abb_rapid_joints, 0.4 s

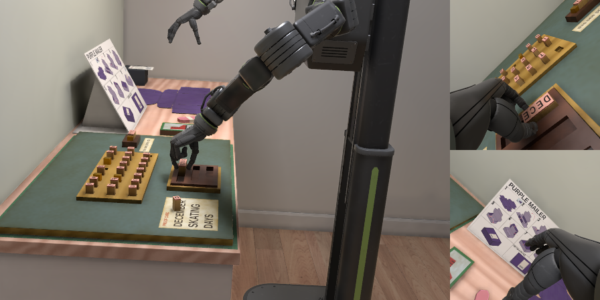R joints -15 133 -6 121 78 -22 59, 475 -352 1100, 0 0 -100, 100 0 0, 81, tips 13 -10 103, 18 89 104, 3 90 105, -11 90 102, -24 88 86. L joints 71 63 -117 119 11 -53 96, 435 245 852, 1 0 -100, -100 -2 -1, 10, tips 13 -23 104, 13 -55 105, 5 -37 54, -9 -36 48, -18 -35 44. Torso joints 799. Base. Camera 359 1654 1343, -2 -95 -30, -100 0 6
T_ROB_R: MoveAbsJ [-14.9,132.5,-6.4,121.4,77.8,-21.9,59.2], vmax, fine, tool0;
T_ROB_R: g_MoveTo 80.6;
T_ROB_R: Set_thumb [12.5,-10.4,103.3];
T_ROB_R: Set_index [17.7,89.0,104.3];
T_ROB_R: Set_middle [3.3,89.6,105.3];
T_ROB_R: Set_ring [-10.5,89.9,102.2];
T_ROB_R: Set_little [-23.7,87.8,85.8];
T_ROB_L: MoveAbsJ [71.5,62.5,-117.0,119.2,11.5,-53.2,96.1], vmax, fine, tool0;
T_ROB_L: g_MoveTo 10.5;
T_ROB_L: Set_thumb [12.6,-23.0,104.0];
T_ROB_L: Set_index [13.3,-55.0,105.5];
T_ROB_L: Set_middle [5.3,-37.1,53.8];
T_ROB_L: Set_ring [-8.7,-35.6,47.9];
T_ROB_L: Set_little [-18.3,-34.8,43.6];
Set_torso [798.6];
Set_base [0.0,0.0,0.0];

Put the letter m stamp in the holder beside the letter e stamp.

T_ROB_L: MoveAbsJ [75.2,62.6,-115.6,121.2,17.3,-55.1,92.4], vmax, fine, tool0;
T_ROB_L: g_MoveTo 14.0;
T_ROB_L: Set_thumb [12.6,-20.5,105.0];
T_ROB_L: Set_index [12.3,-58.0,105.5];
T_ROB_L: Set_middle [5.3,-35.6,60.9];
T_ROB_L: Set_ring [-8.7,-34.0,54.0];
T_ROB_L: Set_little [-17.9,-33.7,48.3];
Set_base [0.1,-0.2,0.0];
